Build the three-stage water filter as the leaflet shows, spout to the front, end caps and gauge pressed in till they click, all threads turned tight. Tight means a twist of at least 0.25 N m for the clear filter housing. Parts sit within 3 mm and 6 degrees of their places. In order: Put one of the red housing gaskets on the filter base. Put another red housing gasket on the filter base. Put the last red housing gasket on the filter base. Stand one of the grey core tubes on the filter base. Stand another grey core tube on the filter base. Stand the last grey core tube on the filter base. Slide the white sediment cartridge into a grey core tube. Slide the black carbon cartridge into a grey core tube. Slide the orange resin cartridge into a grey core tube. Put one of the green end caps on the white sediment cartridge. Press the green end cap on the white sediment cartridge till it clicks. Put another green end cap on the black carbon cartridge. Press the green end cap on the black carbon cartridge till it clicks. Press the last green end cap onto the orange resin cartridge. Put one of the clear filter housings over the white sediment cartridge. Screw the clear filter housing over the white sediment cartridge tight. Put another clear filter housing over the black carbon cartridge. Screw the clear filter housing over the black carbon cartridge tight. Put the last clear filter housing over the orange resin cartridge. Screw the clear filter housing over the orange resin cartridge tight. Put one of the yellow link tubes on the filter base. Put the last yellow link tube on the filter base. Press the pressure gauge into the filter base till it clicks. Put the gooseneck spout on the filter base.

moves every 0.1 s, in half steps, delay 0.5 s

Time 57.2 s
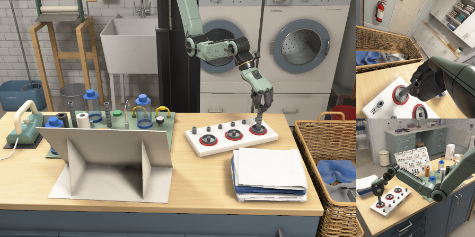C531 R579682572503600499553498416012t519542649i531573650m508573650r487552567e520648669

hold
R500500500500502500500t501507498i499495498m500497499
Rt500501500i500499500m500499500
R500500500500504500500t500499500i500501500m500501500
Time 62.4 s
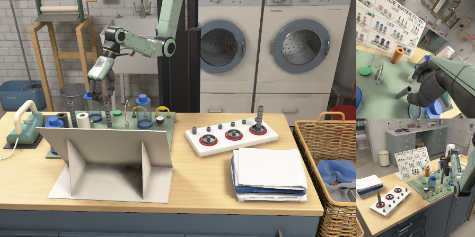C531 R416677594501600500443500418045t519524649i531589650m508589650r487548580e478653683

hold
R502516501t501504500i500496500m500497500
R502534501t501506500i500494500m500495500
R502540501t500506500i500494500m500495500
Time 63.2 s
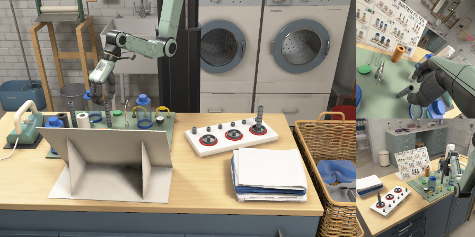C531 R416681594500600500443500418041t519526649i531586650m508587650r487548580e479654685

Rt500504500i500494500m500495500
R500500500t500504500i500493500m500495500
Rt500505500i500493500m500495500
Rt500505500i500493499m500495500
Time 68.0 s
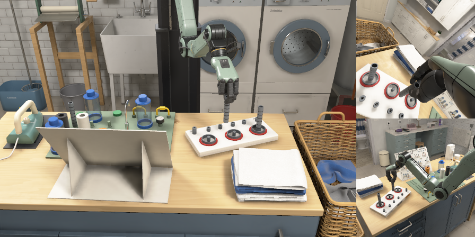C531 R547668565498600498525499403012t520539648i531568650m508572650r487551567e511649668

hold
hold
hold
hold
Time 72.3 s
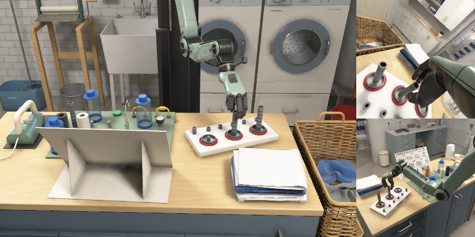C531 R553681563499600497526497403041t519526648i531586650m509586650r487548579e513650670

R397494521502512501500
R397496521502512501500
R396496519502512501500
R396496519502512501500
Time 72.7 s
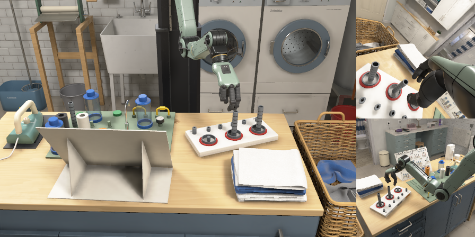C531 R543673565499600497522497402046t519524648i530589650m509589650r487548579e510651671

R396494519502512501500
R398494519502510501500
R397494517502510501500
R397494517504512501500
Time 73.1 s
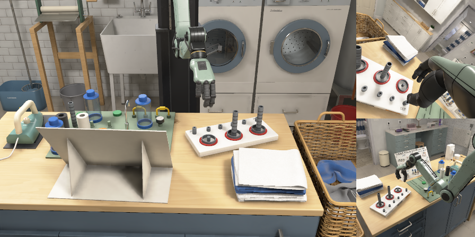C531 R520671570500600497513497401046t519523648i530589650m509589650r487548579e503654677

R398494519504512501500
R398496519502512501500
R396496519502512501500
R396496519502512501500
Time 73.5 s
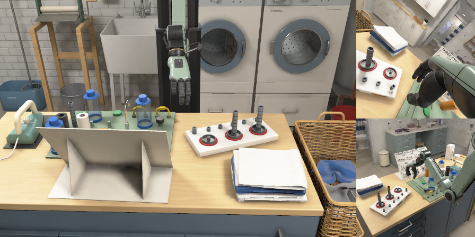C531 R498670574500600498505498400046t519523648i530589650m509589650r487548579e497655680

R399498517502512501500
R398502519501512503500
R398502519499514502500
R396502519500514500500
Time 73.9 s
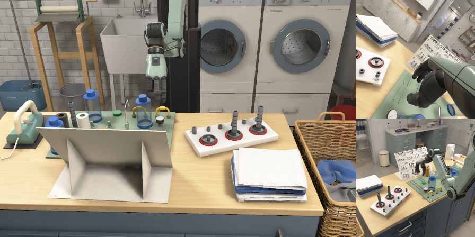C531 R475669578500600499496499400046t519523648i530589650m509589650r487548579e491655681

R398502519502512501500
R398504519502514501500
R398504519501514503500
R396504519499514502500
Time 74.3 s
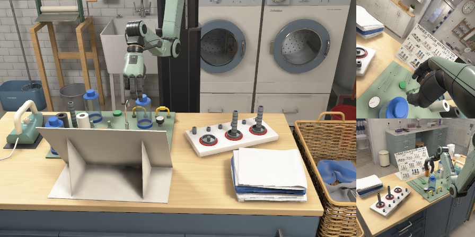C531 R452668582501600500487500401046t519523648i530589650m509589650r487548579e484653680

R398506519499514502500
R398506519499514502500
R398508519501514503500
R398510519501514503500
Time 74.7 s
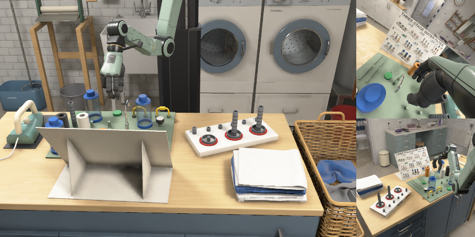C531 R429669587501600501477501403046t519523648i530589650m509589650r487548579e476651678

R399512517499514502500
R403516517499514504500
R416522515499512504500
R448530509499508502500
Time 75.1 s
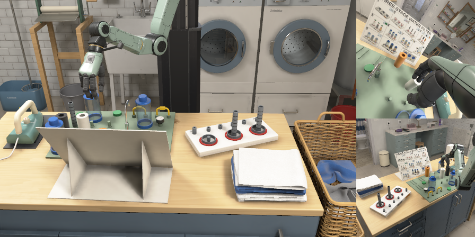C531 R406670591501600500467501406046t519523648i530589650m509589650r487548579e466648677

R478530503499504502500
R496520501
R503506499
hold
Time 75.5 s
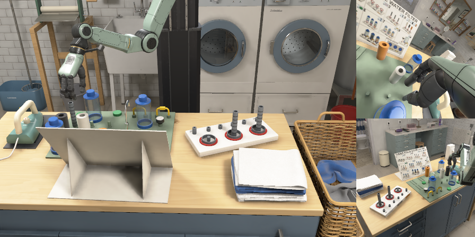C531 R384673595501600501457501410046t519523648i530589650m509589650r487548579e455643675

hold
hold
R502516501t500503500i500498500m500498500
R504532501t500506500i500495500m500495500
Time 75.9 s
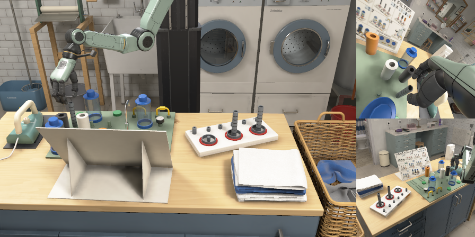C531 R376679597501600500454501411046t519523648i530589650m509589650r487548579e453641675

R502540501
R501534498t500504500i500495500m500495500
R501520498t500503500i500495500m500495500
R500506500t500503500i500495500m500495500
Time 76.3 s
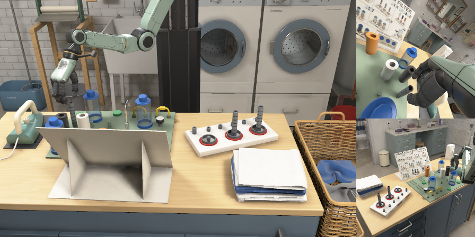C531 R376679596500600500454500411046t519523648i530589650m509589650r487548579e453641676

Rt500504500i500495500m500495500
Rt500504500i500495500m500495500
Rt500504500i500495500m500495500
Rt500504500i500495500m500495500
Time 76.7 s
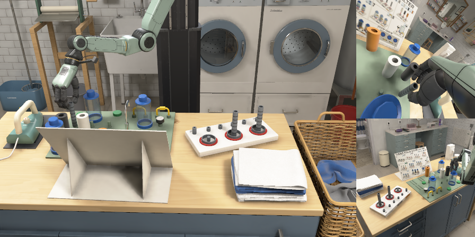C531 R377687596500600500454501411034t519530649i530583650m509583650r487548579e454643676

Rt500504500i500495500m500495500
Rt500504500i500495500m500495500
Rt500499500i500494500m499500500
Rt500503499i500498499m499499499
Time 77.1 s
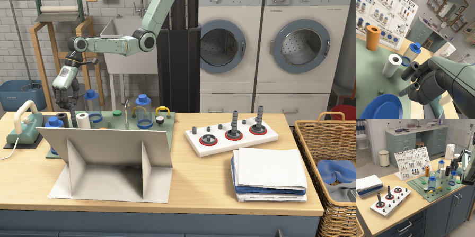C531 R377687597500600500454500411024t520533649i530577650m509577650r487548579e454643676

Rt500510497i499497498m500496498r500500498
Rt501514497i499497498m500494498r500500496
Rt501510498m500496499
Rt501510497i499495498m500495498r500500497
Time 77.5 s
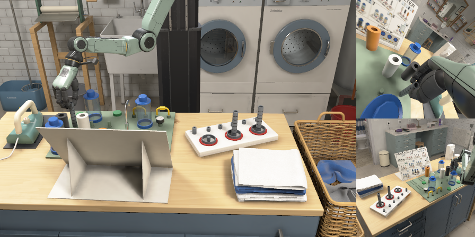C531 R377687596500600500454500411016t520537649i531571650m509572650r487548579e454643676

R502496501r500500497
R500478500r500500497
R500460500i499495499m499495498r500501497
R500450500r500501497
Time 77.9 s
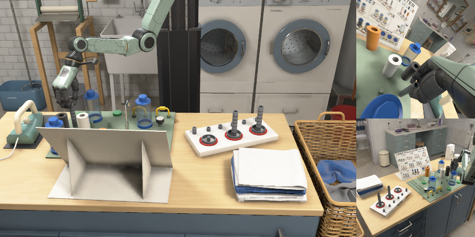C531 R377687596500600500454500411013t520538648i531570650m508571650r487548577e454643677

R504446499
R522438493500498500500r500501497
R543432487500496500500i499494498
R564432482500492500500t501512497i499493498m500494498r500501498
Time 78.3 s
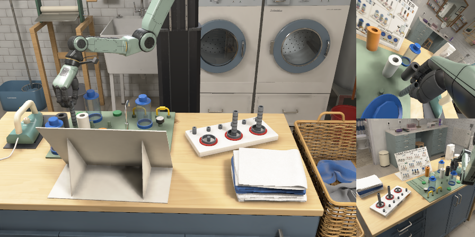C531 R377685597500600500454500411013t520538648i531570649m509571650r487548573e454643676

R579436479500490500500t501513496i499493497m500493497r500502499
R588444478501488498500t501514496i499493497
R591450475501488498500
R594456474503488499500
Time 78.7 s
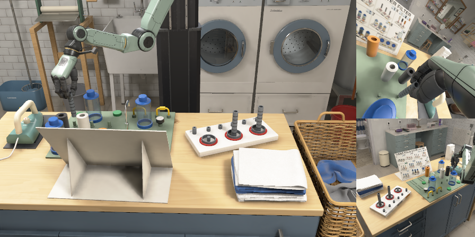C531 R379673596500600500455500411013t520539648i531571650m508571650r487550570e454642675

R595462472503488499500
R597466471501488498500
R599470471501486498500
R601474472501486498500
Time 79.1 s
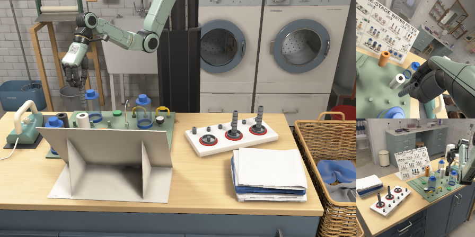C531 R395659592499600499461499408012t520539648i531570650m508570649r487552567e458643673

R601480472503486497500
R601484472503486497500
R602488470501488498500
R602496470501488498500
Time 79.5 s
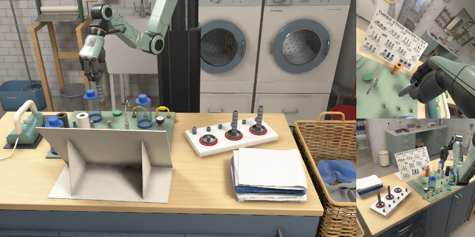C531 R415650586498600500469499405012t520539648i531570649m508570649r487552567e465644669

R602502470501486498500
R602508470501486498500
R601512472498488499500
R599518471498488499500
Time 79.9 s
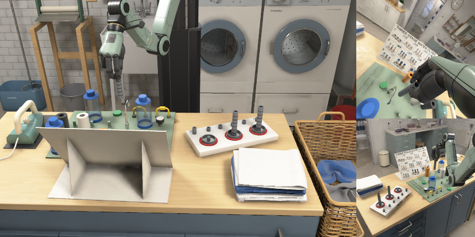C531 R437645580499600501479501402012t520539648i531570649m508570649r487552567e472645665

R599524471498486499500
R598528473498488499500
R597530472498488499500
R595532472498488499500
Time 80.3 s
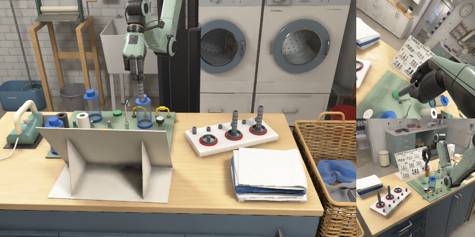C531 R460645573499600501488501401012t520539648i531570649m508570649r487552567e481646662

R595536472498488499500
R595538472499488497500
R592542473501488498500
R590546472500488500500
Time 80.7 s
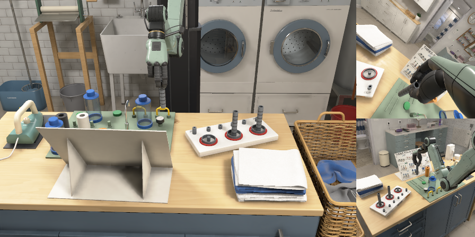C531 R482650567499600500497500400012t520539648i531570649m508570649r487552567e490647662

R586548473498488499500
R573550479498490499500
R554550485498492499500
R529544491
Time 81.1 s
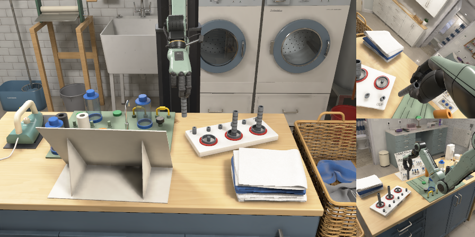C531 R503658560499600500507500400012t520539648i531570649m508570649r487552567e498647662

R508532496
R498516499
R497504501
hold
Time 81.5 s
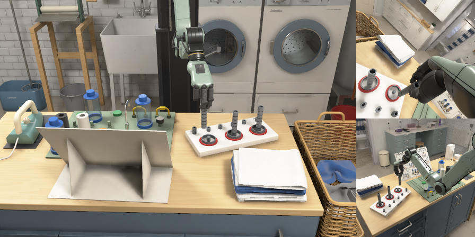C531 R522669555498600501515501401012t520539648i531570649m508570649r487552567e504647661

R500500500
hold
hold
hold
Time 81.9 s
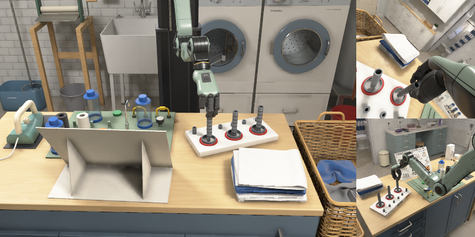C531 R526676553499600500517501401012t520539648i531570649m508570649r487552567e505647663

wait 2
R498502499t502514496m500492496
R497504497
R496504499
R498504499
hold
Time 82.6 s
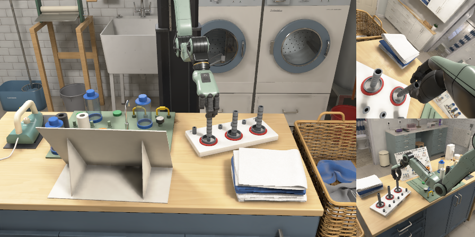C531 R525676554499600500517500401012t520539648i531570649m508570649r487552567e505647663

R500504500
R499510502
R501516503
R501522503499500502500
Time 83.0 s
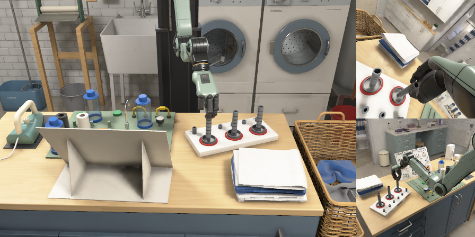C531 R525677553499600500517500401012t521538648i531570649m508570649r487552567e505647663

R502528505499500502500
R502532505499500502500t500514496m499494498
R503528503499500502500
R502514501
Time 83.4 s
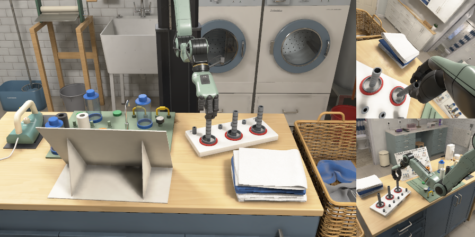C531 R525678553499600500517500401012t521538648i531570649m508569649r487552567e505648663

hold
hold
hold
hold
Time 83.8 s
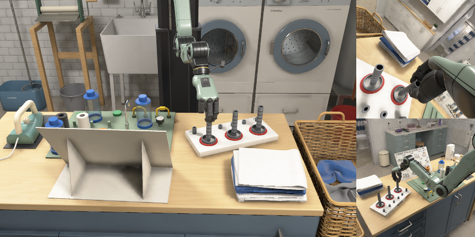C531 R525683554497600499517499401011t520539648i531571649m508568648r487552567e505649666

R500500500500502500500t501511497i498494498m500497499
Rt500504499i499498499m500499499
R500498500500504500500t500499500i500501500m500501500
hold
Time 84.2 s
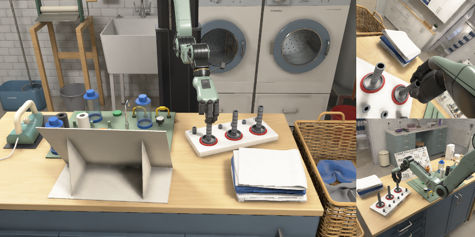C531 R525683554497600498517499401011t520539648i531571649m507568648r487552567e505649666

R500500500500504500500t500499500m500501500
Rt500499500i500501500m500501500
R500500500500502500500t500497500i500503500m500503500
Rt500493500i500509500m500510501r500498503
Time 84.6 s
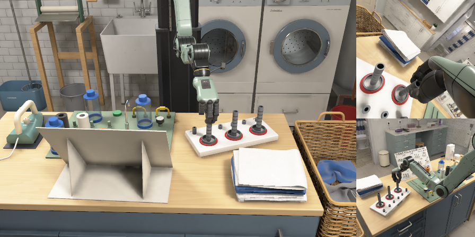C531 R525683554498600498516499401013t520538648i531572650m507569648r487552567e505649666

Rt500491500i500511500m500513501r500497507
Rr500497508
Rt500497500m501505500r500499507
R500494500r500500505
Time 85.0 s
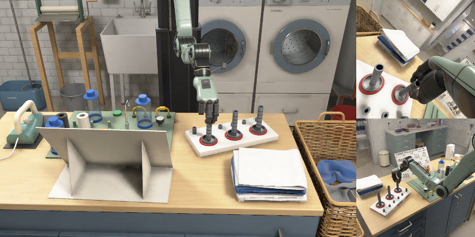C531 R525683554498600498513499401016t519536648i531573650m507570648r487552567e506649666

R500474500t500497500i499504500m500504500r500500503
R495458502t500494500i499507500m500508500
R478454503500504500500t500491500i500509500m500510500r500500501
R456458506500508500500t500489500i500510500m500511500
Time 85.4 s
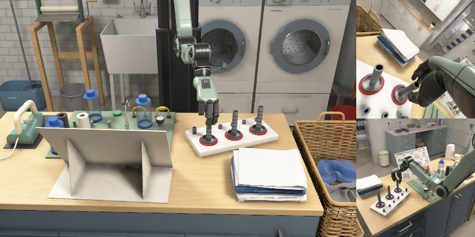C531 R525683554497600498513499401037t519527648i531584650m508583649r487549575e506649666

R426468510500512500500t500489500i500510500m500510500
R404480515503514499500
R395486516503516499500
R395490516502516501500
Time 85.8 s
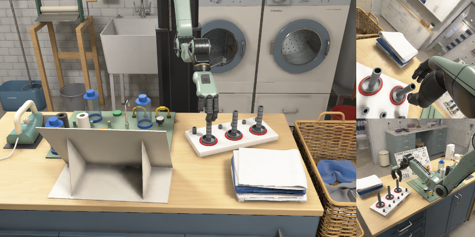C531 R524677554497600498513498401047t519523648i530590650m508590649r487549579e506649665

R395490514502516501500
R397492515502518501500
R395492514502518501500
R395494516502518501500
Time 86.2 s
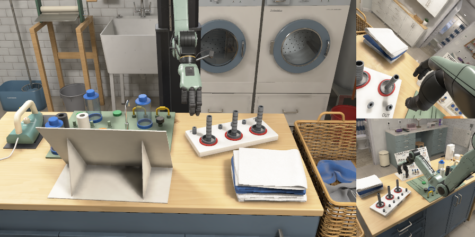C531 R507671557498600498503499400070t519511648i531601650m508601649r487549580e501649666

R395494516500516500500
R395496516500516500500
R395500514502518501500
R395502514502518501500
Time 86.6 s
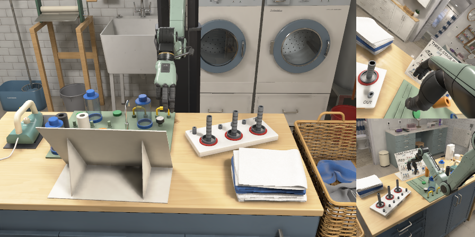C531 R484668560499600499490499401071t519511648i531601650m508601649r487549580e494650667

R395502516500518500500
R394506518500518500500
R396508519500518500500
R397510517499518502500
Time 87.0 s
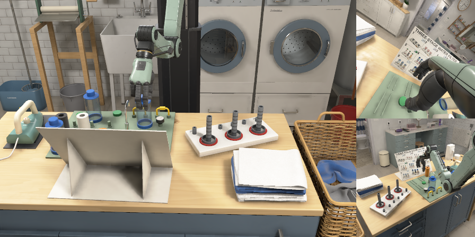C531 R461667564500600500477500403071t519511648i531601650m508601649r487549580e487649667

R397512515499516502500
R399516515502516501500
R397518515499518502500
R399522515499518502500
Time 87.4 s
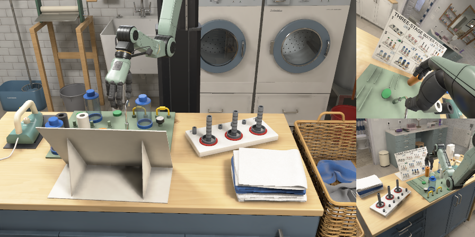C531 R437669567501600501464501407071t519511648i531601650m508601649r487549580e479647667

R406528516499516502500
R419534514499512502500
R451540508499508504500
R480536503
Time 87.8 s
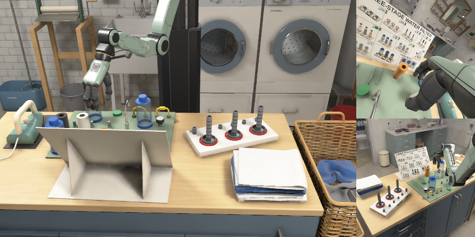C531 R414672571501600501453502412071t519511648i531601650m508601649r487549580e470645666

R496520501499502502500
hold
hold
hold
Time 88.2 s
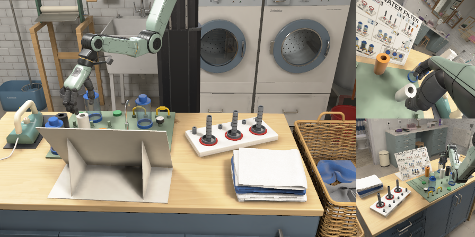C531 R395678574501600501443501418071t519511648i531601650m508601649r487549580e462641665

hold
R502512501t500505500i500497500m500498500
R504524501t500508500i500495500m500495500
R504530501i500495500
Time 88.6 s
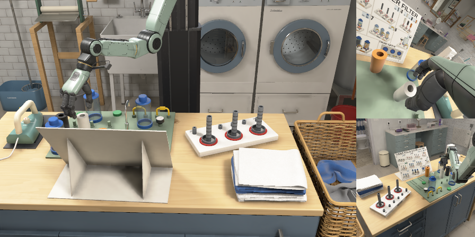C531 R394682574500600500442501418071t519511648i531601650m508601649r487549580e461641666

R502528501t500505500i500495500m500496500
R500528500t500503500i500495500m500496500
R500524500t500503500i500495500m500496500
R500514500t500503500i500495500m500496500
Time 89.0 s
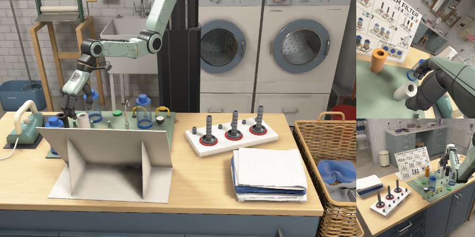C531 R394684574500600501442501418067t519513648i531599650m508600649r487549580e462641666

Rt500503500i500495500m500496500
Rt500503500i500496500m500496500
Rt500504500i500496500m500496500
Ri500496500m500496500
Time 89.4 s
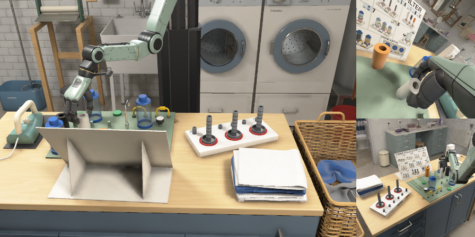C531 R394690574500600501442501418055t519520648i531593650m508594649r487549580e463642667

Rt500504500i500496500m500496500
Rt500499500i500501500m500496500
Rm500499500
Rt501507499i500496499m500499499r500500499
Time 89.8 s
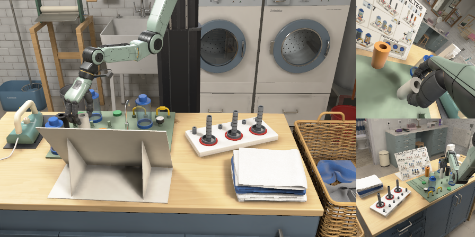C531 R394692574500600500442500418046t519523648i530587650m508589649r487549580e463642667

Rt501515498i499492499m500496499r500500496
Rt502519496i499490498m500493498
Rr500500496
R500494500i499489498m500492498r500500497
R500474500r500500497
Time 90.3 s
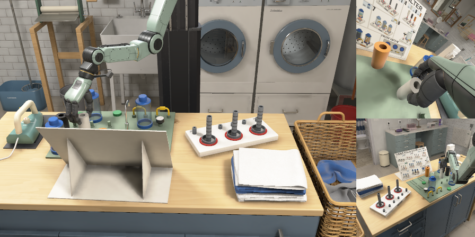C531 R394691574500600500442500418043t519523649i531586650m508585650r487549580e463642667

R503448499r500501497
R513420500498498499500
R523404502498494499500t501517497r500501497
R539402503500492500500
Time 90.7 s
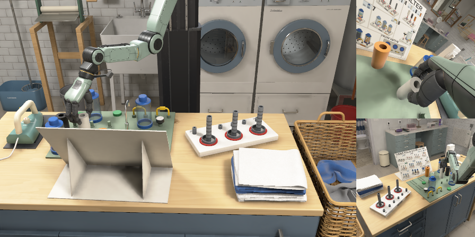C531 R394692574500600500442500418039t519527648i531585650m508585649r487549575e463642667

R554408502498490499500r500501497
R571420502498486499500
R586432503499484497500
R596444504499482497500
